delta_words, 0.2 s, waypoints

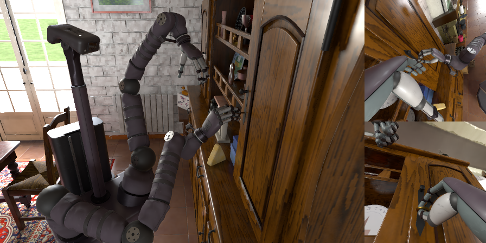R 212 388 864, 92 -11 37, 2 -95 -32, 2, tips 14 34 139, 21 48 140, 2 53 142, -12 41 135, -27 46 121. L 33 289 1014, 0 100 0, -68 0 73, 114, tips 15 24 137, 21 -109 141, 4 -109 141, -13 -110 136, -28 -111 118. Camera 1807, 0 44 90, 100 0 0

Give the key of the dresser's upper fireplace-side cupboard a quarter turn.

R right 1 down 2 near 1 tipaway 5 tipleft 1 close 1t512535484i497482490m503480489r500498500l500500500 L right 0
